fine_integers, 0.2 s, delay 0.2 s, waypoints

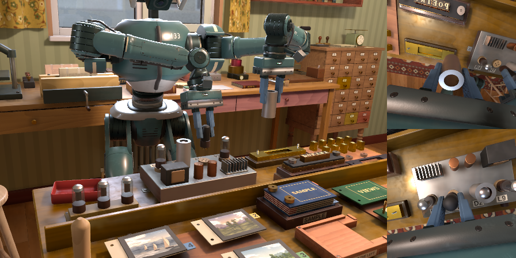R 472 71 830, 34 6 -94, 18 -98 1, 25. L 454 272 921, 1 0 -100, 17 -99 1, 39. Camera 1402 -241 1142, -92 27 -29, 27 96 4
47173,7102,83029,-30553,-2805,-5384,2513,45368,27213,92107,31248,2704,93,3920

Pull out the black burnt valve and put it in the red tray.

47980,2011,89100,-30581,-2741,-5338,1707,45428,27228,91967,31172,2708,50,3056
